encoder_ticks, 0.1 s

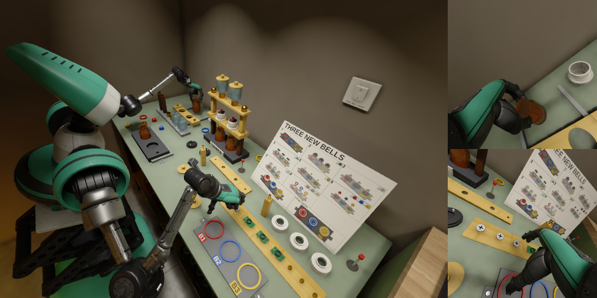R joints 14 52 41 131 57 -101 20, 455 -424 831, -1 1 -100, 98 -19 -1, 96, tips 15 -12 123, 24 105 124, 6 106 125, -10 40 66, -22 39 59. L joints 94 29 -29 55 40 -82 2, 776 335 856, 0 0 -100, -100 2 0, 34, tips 15 -21 124, 23 -70 126, 6 -71 125, -10 -39 60, -21 -39 54. Torso joints 79. Base. Camera 172 -760 1443, 48 62 -62, 81 -59 4
2209,2637,2509,3534,2698,894,2274,96,15,-12,123,24,105,124,6,106,125,-10,40,66,-22,39,59,3119,2382,1724,2675,2503,1120,2075,34,15,-21,124,23,-70,126,6,-71,125,-10,-39,60,-21,-39,54,79,0,0,2048

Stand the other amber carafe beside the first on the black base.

2209,2637,2509,3534,2698,895,2274,96,15,-12,123,23,106,124,6,106,125,-10,40,66,-22,39,59,3130,2394,1740,2710,2544,1073,2023,20,15,-33,122,23,-64,124,6,-66,124,-10,-40,58,-21,-40,52,79,0,0,2048
